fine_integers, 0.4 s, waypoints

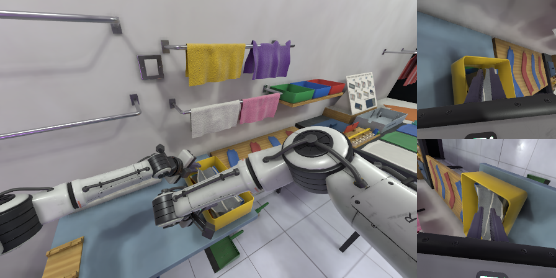R 522 -29 89, 59 -45 -67, -33 63 -71, 16. L 696 54 89, 67 -37 -64, 32 -62 71, 16. Base. Head 0 32. Camera 160 0 575, 85 0 -53, 0 -100 0
52152,-2852,8939,-7617,23973,-9131,1597,69600,5423,8879,22510,7759,7493,1600,0,0,0,-14,5568

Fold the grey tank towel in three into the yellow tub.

50399,-541,14236,-8081,23612,-9125,1597,66685,10248,14237,21762,8787,7990,1599,-2,2,1,-5,5571
